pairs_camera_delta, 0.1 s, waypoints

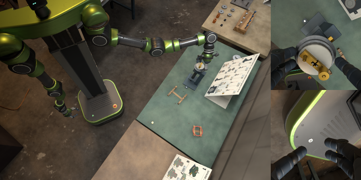R -612 236 1698, 49 10 87, 21 -98 -1, 29, tips 0 -24 145, 12 23 147, -12 23 146. L 488 -182 1205, 1 40 92, 13 91 -40, 64, tips 0 41 145, 12 -40 147, -12 -40 147. Base. Camera 2042, -2 -40 -92

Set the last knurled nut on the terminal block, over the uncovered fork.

R: position x=+0 y=+0 z=+0 rotation rx=+0.0 ry=+0.1 rz=-0.2 grip=-1 index index_x=+0 index_y=+0 index_z=+0 middle middle_x=+0 middle_y=+0 middle_z=+0 | L: position x=+0 y=+0 z=+0 rotation rx=+0.0 ry=-0.1 rz=-0.5 grip=+3 thumb thumb_x=+0 thumb_y=+1 thumb_z=+0 index index_x=+0 index_y=-1 index_z=+0 middle middle_x=+0 middle_y=-1 middle_z=+0 | base forward=+0 left=+0 turn_left=+0.0
